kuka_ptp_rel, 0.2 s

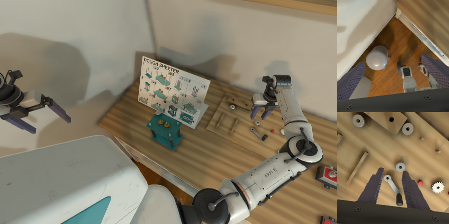R joints 85 84 -90 59 -88 86 -1, 366 -689 90, 0 0 -100, -39 -92 0, 43. L joints 131 31 -114 73 123 -99 37, 509 222 348, 0 0 -100, 0 -100 0, 128. Torso joints 393. Base. Camera 44 -180 890, 54 -8 -84, -30 -95 -10

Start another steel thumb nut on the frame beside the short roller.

R: PTP_REL {A1 -3.05, A2 -1.42, A3 -1.52, A4 -5.10, A5 2.71, A6 -3.87, A7 -6.32}
